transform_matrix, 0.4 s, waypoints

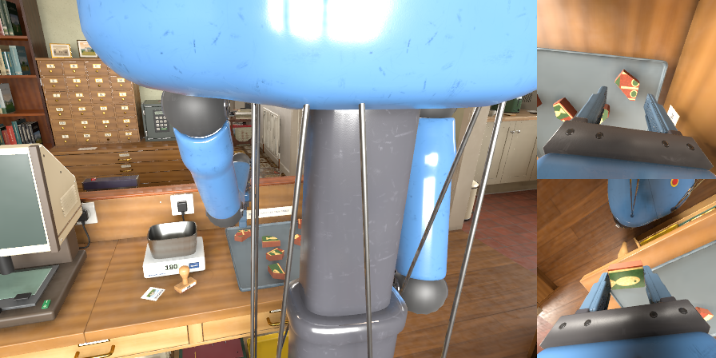R 270 -253 96, 0 0 -100, 21 98 0, 57. L 596 110 84, 0 0 -100, 100 0 0, 66. Base. Camera -506 178 642, 93 -14 -34, -15 -99 0
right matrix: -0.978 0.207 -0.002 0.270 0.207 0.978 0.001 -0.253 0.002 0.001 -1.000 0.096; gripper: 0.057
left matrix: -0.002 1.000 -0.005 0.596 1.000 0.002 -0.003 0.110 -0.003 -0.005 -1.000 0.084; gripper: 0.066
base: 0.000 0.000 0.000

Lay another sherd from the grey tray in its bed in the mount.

right matrix: -0.978 0.207 -0.001 0.269 0.207 0.978 0.001 -0.253 0.002 0.001 -1.000 0.096; gripper: 0.047
left matrix: 0.001 1.000 -0.004 0.597 1.000 -0.001 -0.003 0.109 -0.003 -0.004 -1.000 0.035
